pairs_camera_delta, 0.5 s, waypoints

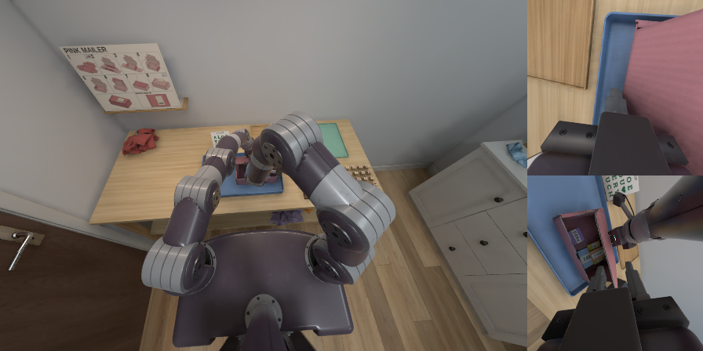R -36 -62 785, -5 -28 96, -3 -96 -29, 37. L -49 -122 1025, 24 27 93, 6 95 -29, 0. Base. Camera 1680, 0 -52 -85

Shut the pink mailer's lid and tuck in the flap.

R: position x=-1 y=-1 z=+40 | L: position x=+0 y=+0 z=+0 rotation rx=+0.1 ry=+0.0 rz=+0.0 grip=+1 | base forward=+0 left=+0 turn_left=+0.0
